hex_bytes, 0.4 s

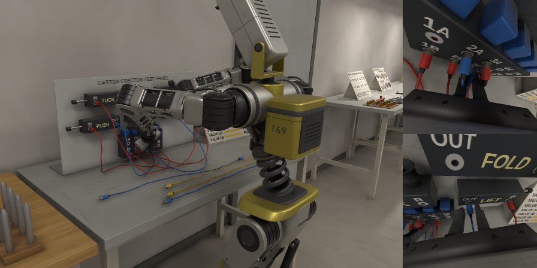R -134 328 1527, -35 67 66, 65 -34 68, 24. L -232 474 1423, -13 70 70, 62 -50 61, 13. Base. Camera 526, 1 27 96, 100 -2 0

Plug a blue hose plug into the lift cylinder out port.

800800800800800800C8E78B7F97AF800800800FFF800800800
